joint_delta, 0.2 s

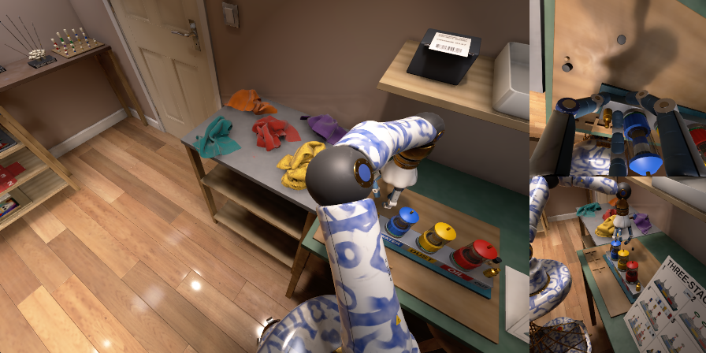R joints -57 53 -72 93 48 75 77, 527 88 99, -5 -7 -100, -18 -98 8, 27, tips 0 -21 146, 19 11 147, -18 11 147. Torso joints 463. Base. Camera 4 192 681, 53 34 -78, 54 -84 0

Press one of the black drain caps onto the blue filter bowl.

R558543536423546501500501t500500500i500500500m500501500 B500500500
